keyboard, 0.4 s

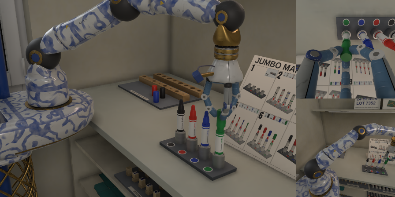R 190 352 853, -1 100 0, -4 0 100, 17, tips 0 -15 146, 15 8 146, -15 9 146. Base. Camera 522, 0 34 94, 100 1 0

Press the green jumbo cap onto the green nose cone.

> d1 f17 x15
